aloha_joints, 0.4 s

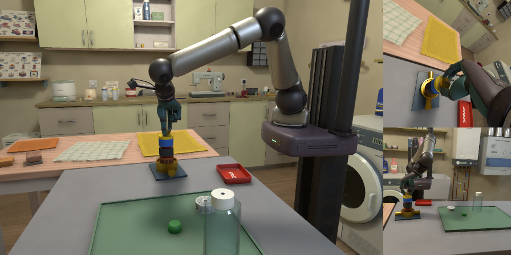R joints -43 46 -39 78 -7 79 113, 559 69 979, 0 0 -100, -19 -98 0, 26, tips 15 26 125, 24 66 126, 6 67 126, -10 40 66, -21 39 60. Torso joints 664. Base. Camera 549 941 1187, -9 -97 -22, -100 10 0
[-0.759, 0.795, -0.681, 1.353, -0.127, 1.374, 1.981, 0.27, 0.015, 0.026, 0.125, 0.024, 0.066, 0.126, 0.006, 0.067, 0.126, -0.010, 0.040, 0.066, -0.021, 0.039, 0.060, 0.664, 0.000, 0.000, 0.000]

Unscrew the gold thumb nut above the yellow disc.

[-0.820, 0.642, -0.652, 1.588, -0.320, 1.012, 1.699, 0.09, 0.017, 0.041, 0.120, 0.023, 0.059, 0.124, 0.006, 0.059, 0.123, -0.010, 0.040, 0.063, -0.021, 0.039, 0.058, 0.664, 0.000, 0.000, 0.000]
